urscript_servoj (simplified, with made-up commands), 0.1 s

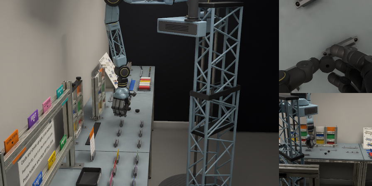R joints -48 83 -5 108 -24 -12 -33, 395 311 850, 0 -1 -100, -24 97 -1, 26, tips 0 -22 175, 30 17 176, 0 27 179, -30 16 176. Torso joints 926. Base. Camera -1246 1717 1621, 70 -66 -28, -69 -73 1
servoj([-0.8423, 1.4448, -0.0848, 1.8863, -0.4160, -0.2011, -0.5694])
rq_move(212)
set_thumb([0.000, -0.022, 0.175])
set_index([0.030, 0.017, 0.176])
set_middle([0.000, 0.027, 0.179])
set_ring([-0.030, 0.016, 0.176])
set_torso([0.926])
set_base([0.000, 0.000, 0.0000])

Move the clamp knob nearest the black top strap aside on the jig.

servoj([-0.7563, 1.4699, -0.1208, 1.9075, -0.4693, -0.2550, -0.6088])
rq_move(237)
set_thumb([0.000, -0.016, 0.173])
set_middle([0.000, 0.016, 0.176])
set_base([0.000, 0.000, -0.0005])
